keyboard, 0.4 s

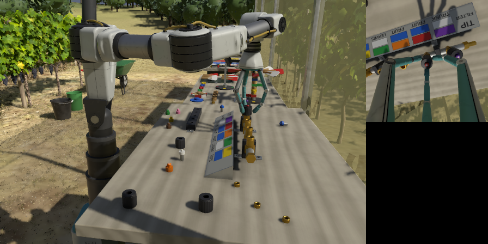R 234 286 1012, 0 100 0, 82 0 57, 35, tips 0 -24 200, 20 12 200, -21 12 200. Base. Camera 387, 0 31 95, 100 0 0

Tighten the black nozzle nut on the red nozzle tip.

> e10 x21 thumb 0 2 0 index -1 0 0 middle 6 -3 0
